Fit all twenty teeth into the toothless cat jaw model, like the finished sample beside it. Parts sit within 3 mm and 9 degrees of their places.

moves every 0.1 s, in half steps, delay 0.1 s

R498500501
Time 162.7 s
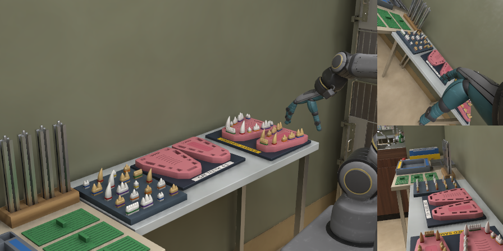C520 R581638630500600500421500562081t513490603i518589604m503590605e631584544

Re492496498
Re481492495
Re472488491
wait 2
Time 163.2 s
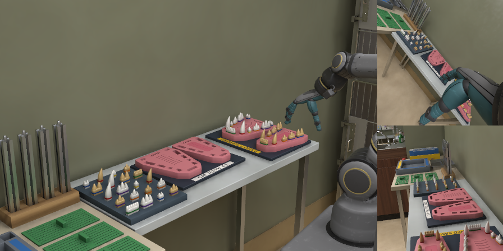C520 R581638630500600500421500562081t513490603i518589604m503590605e629583543

hold
hold
hold
B501499500
B506496498
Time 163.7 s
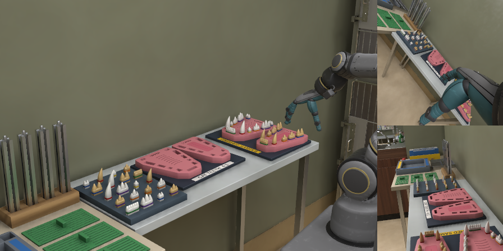C520 R581638630500600500421500562081t513490603i518589604m503590605e628583543

R499500503 B516491496
B526485493
B536480490
B544475488
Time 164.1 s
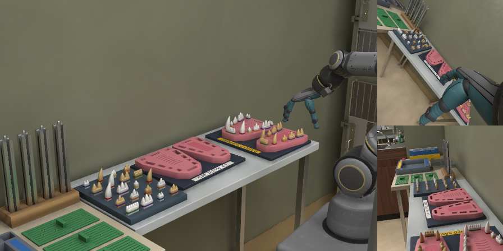C520 R580638636500600500422500563081t513490603i518589604m503590605e625583549

B551470486
B556467485
B559465483
B561464483
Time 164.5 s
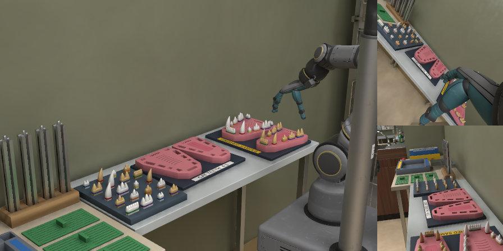C520 R575638659500600500425500566081t513490603i518589604m503590605e617583570

B561464483
B559465484
B555468485
B550471486
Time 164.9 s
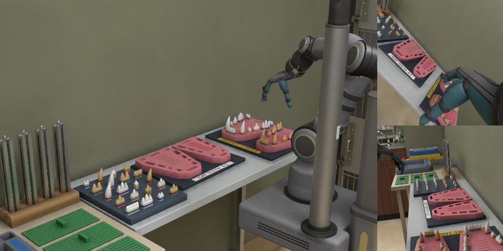C520 R570639688500600500428500569081t513490603i518589604m503590605e608583596

B544475488
B535479490
B526485493
B516491496
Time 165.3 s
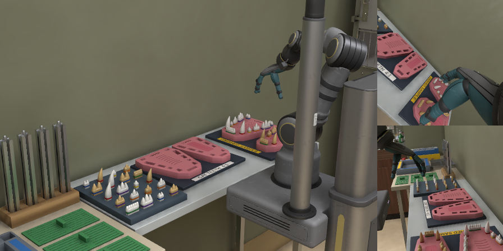C520 R567639710500600500430500572081t513490603i518589604m503590605e602583616

hold
hold
hold
hold
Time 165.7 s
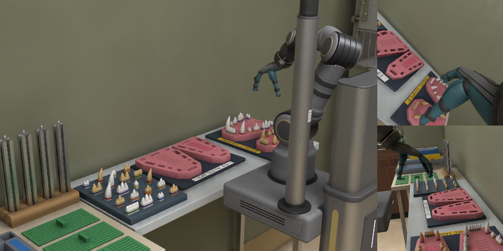C520 R567638714500600500431500572081t513490603i518589604m503590605e601583621

hold
R499502503
R498514501e500514500
R498530501e500532500
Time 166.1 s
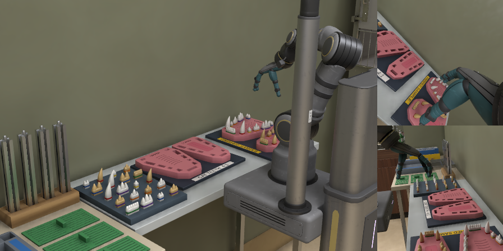C520 R567638714500600500431500572081t513490603i518589604m503590605e601583620

R498548501e500548500
R499558503e500556500
R499556503e500558500
R499544503e500548500
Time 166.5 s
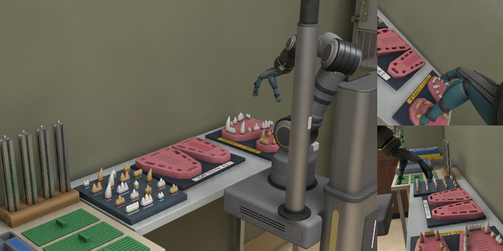C520 R567644714500600500431500572081t513490603i518589604m503590605e601588620

hold
hold
hold
hold
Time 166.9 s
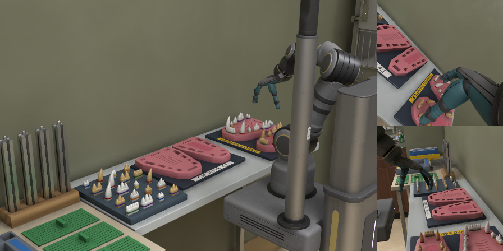C520 R567650714500600500431500572081t513490603i518589604m503590605e601594620

hold
R498500501499500498500
R492500502499500494500
R481500504496498486500
R467502503496498477500
R452504505493496467500
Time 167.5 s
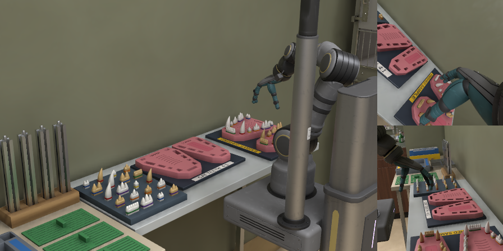C520 R566650714502600500431502572081t513490603i518589604m503590605e600594621

R434504506492498458500
R416508507494496450500
R398514503497496446500
R377522499502494443500
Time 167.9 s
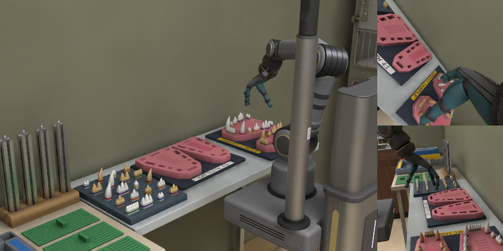C520 R559650714522598496432518571081t513490603i518589604m503590605e592590626

R357530492507494445500
R335540482514492448500
R317550467521488456500
R302558448525486467500e395512574
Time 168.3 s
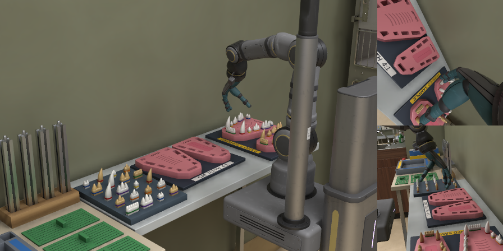C520 R540654714550587499438537569081t513490603i518589604m503590605e579588636

R290564427526482481500e397522573
R284566405524482498500e401530573
R283564385520480514500e407538572
R290554365513484530500e414544568
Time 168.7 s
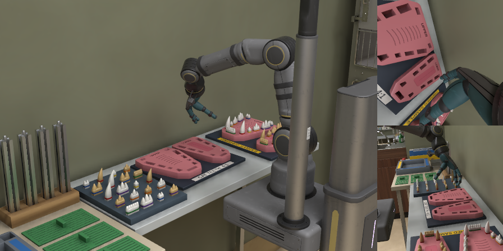C520 R510662705562577514438538569081t513490603i518589604m503590605e563590647

R303538350506486543500e424550565
R321520345496492553500e433552560
R339500348488498560500e443552554
R361480359482504561500e452550549
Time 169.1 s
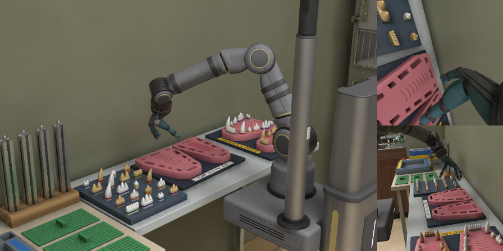C520 R478670685547585523428522566081t513490603i518589604m503590605e551598658

R381466374477510560500e458548543
R402456395474512554500e466544538
R423452418472514548500e474538531
R442456439476514539500e481532527
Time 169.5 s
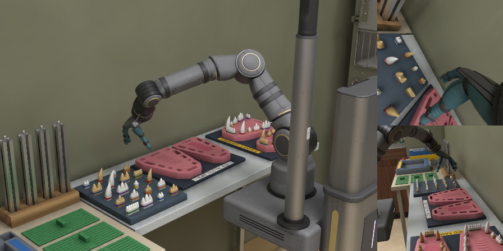C520 R457667664520597513426506567081t513490603i518589604m503590605e543605664

R458464459480512530500e488524519
R474474476486508520500e492516514
R487486489493504511500
hold
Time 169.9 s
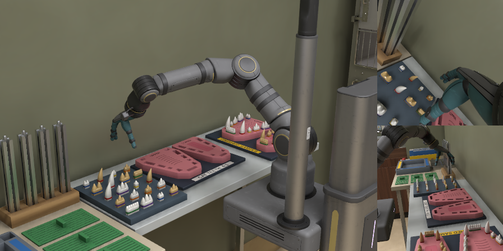C520 R448661656502600501430501571081t513490603i518589604m503590605e541609668

hold
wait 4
R504498502
hold
hold
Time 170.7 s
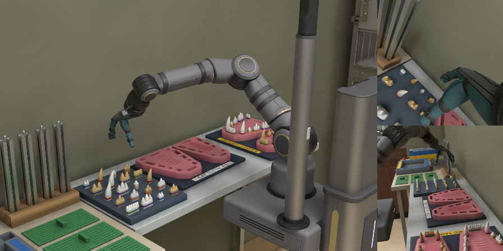C520 R448660655500600500430500571081t513490603i518589604m503590605e541610668

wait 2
R501502502t500506501i500494501m500494500
R501508502t500511501i500489501m500488500
R501516502t500511501i500488501m500488500
R501522502t500512500i500489500m500488500
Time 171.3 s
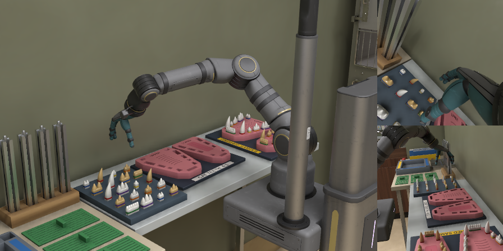C520 R448661655500600500430500571076t513495604i518583605m503584605e541610668

R501524502t500511500i500489500m500488500
R501526502t500512500i500489500m500488500
R502526503t500513500i500489500m500488500
R502528503t500511500i500488500m500488500
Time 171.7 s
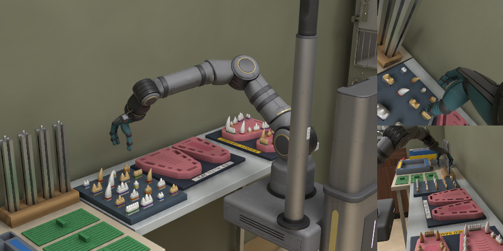C520 R448664655500600500430500571048t513508605i518569606m503569605e540610669

R502528503t500509500i500494500m500495500
R499528503t500503500i500495500m500495500
R499526503m500499500
R501528502t501507498i500492498m500495499
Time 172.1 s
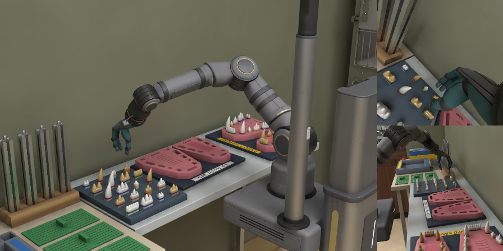C520 R448668655500600500430500571028t513519605i518559606m503560605e540611669

R502528503t500502500i500499500m500499500
R501528502i500501500e495512507
R501528502
R501526502
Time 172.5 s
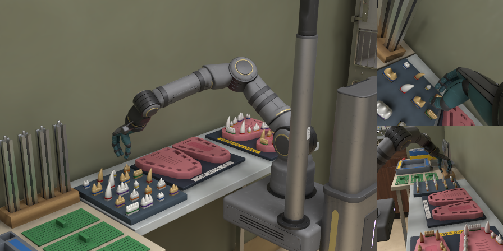C520 R448673656500600500430500571022t513522604i518556605m504557605e539612670

R501522502
R501518502
R501512502
hold
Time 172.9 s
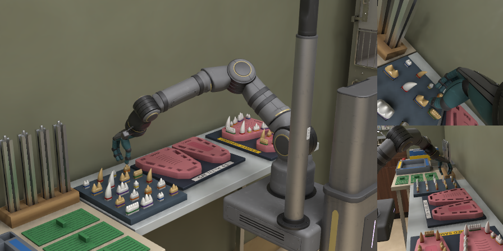C520 R448677656500600500430500571024t513521605i518558605m503557605e538614670

hold
hold
hold
R504522500
R506546499
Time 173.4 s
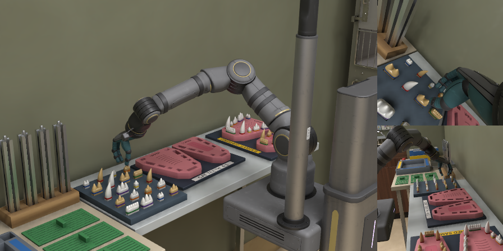C520 R448678656500600500430500571024t513521605i518558605m503557605e538614671

R506568499
R504574500e482526508
R503564501
R501548502
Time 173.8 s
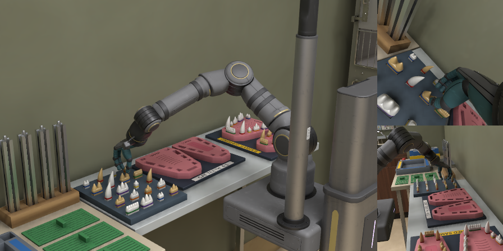C520 R448686655500600500430500571024t513521605i518558605m503557605e537616671

R501528502
R501514502
hold
hold
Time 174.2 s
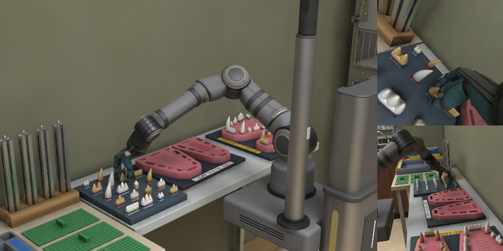C520 R448692656500600500430500571024t513521605i518558605m503557605e535618672

hold
Rt500503500i500497500m500497500
Rt500506500i500495500m500495500
Ri500495500m500495500
Rt500505500i500495500m500495500
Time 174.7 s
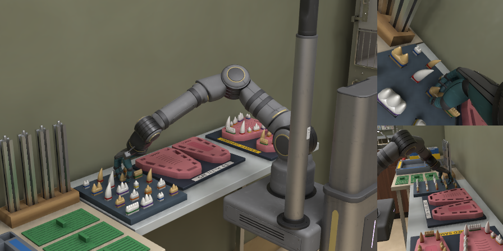C520 R448692656500600500430500571020t513523605i518556605m504555605e535619672

Rt500505500i500495500m500495500
Rt500500499i500495500m500495500
Rt500502499i500498499m500499499
Rt500507498i500497499m500499499
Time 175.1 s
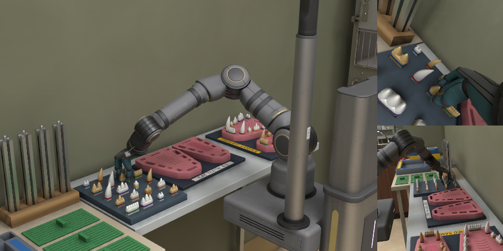C520 R448692656500600500430500571012t513526605i518551606m503551606e535619672

R501498502t501511498
R503486501t501510498i500497499m500498499
R505468504t501508498i500496498
R513440518500490500500i499495498
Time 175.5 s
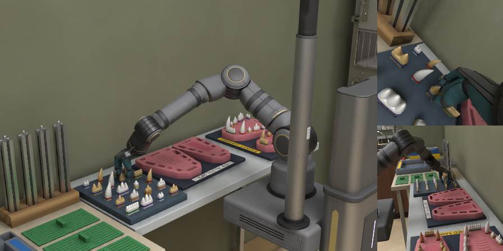C520 R448692656500600500430500571011t513528605i518551606m503551606e535618672

R525418536500480500500t500507498e564460523
R547408565500464500500e601454543
R567412588500452500500e628460558
R584434609500444500500e647478567
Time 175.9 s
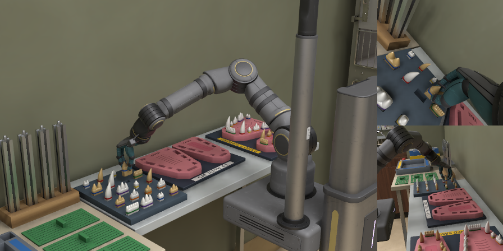C520 R451682659500600500424500566011t513528605i517551605m503551605e543613674

R592458620500440500500e653504573
R596480627500438500500e650532575
R598490630501438502500e644560574
R599494632501438502500e635582570
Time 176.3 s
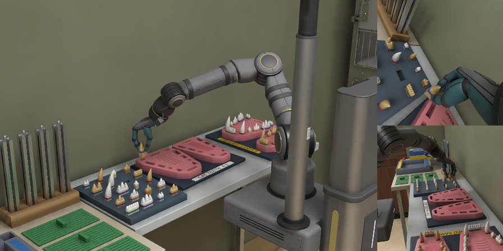C520 R464674676501600500408501540011t513528605i517551605m503551605e564612685

R599496632501438502500e620600560
R597498633500436500500e602610549
R597500633500436500500e579610537
R597500633500436500500e557600527
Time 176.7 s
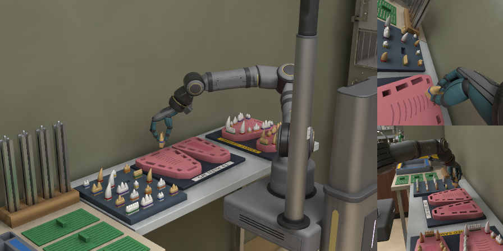C520 R479673696500600500400500509011t513528605i517551605m503551605e584625695

R598500630500436500500e537592520
R598504630500436500500
R596512627500436500500
R590530619500436500500
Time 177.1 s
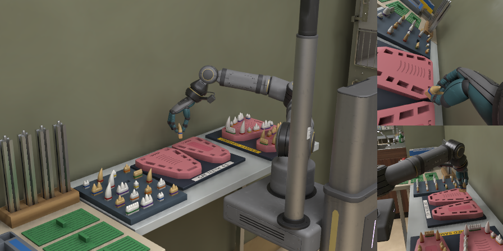C520 R494673716500600500403500477011t513528605i517551605m503551605e591640699

R582548605500440500500
R564556583502450499500
R546552559502462499500
R526536533
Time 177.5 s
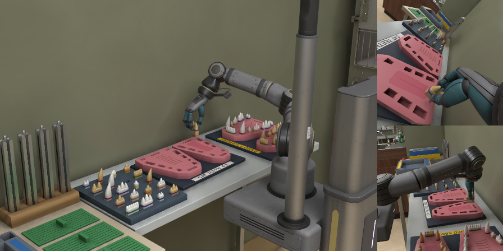C520 R507678733499600499415499448011t513528605i517551605m503551605e587647701

hold
hold
hold
hold
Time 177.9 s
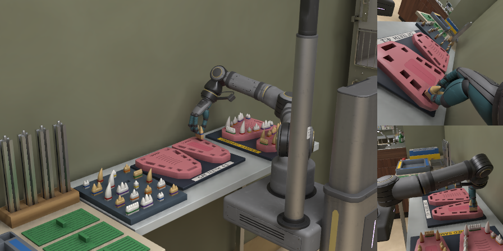C520 R510683737499600499420499440011t513528605i517551605m503551605e584648701

hold
hold
hold
R498498501
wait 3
R500500500
R498504501499496503500
R498508501500492504500
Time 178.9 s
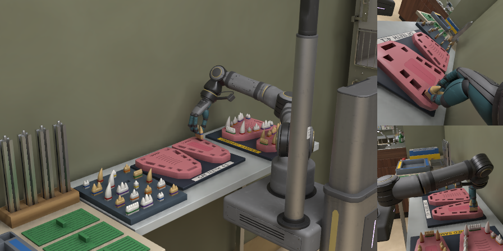C520 R510683737500600500420500440011t513528605i517551605m503551605e584648701

R498512501500492504500
R500512500
R500514500e500516500
R500514500500498500500
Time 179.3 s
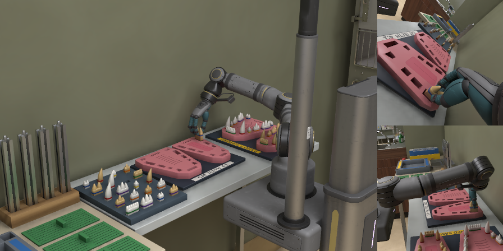C520 R510685737498600500423498437011t513528605i517551605m503551605e584649701

R500514500
R500512500
R500512500
R500512500
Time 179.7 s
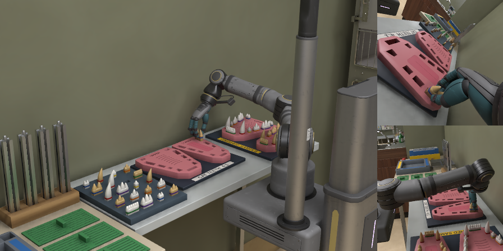C520 R510687737498600500423498436011t513528605i517551605m503551605e583651701

R500512500
R500512500
R500510500
hold
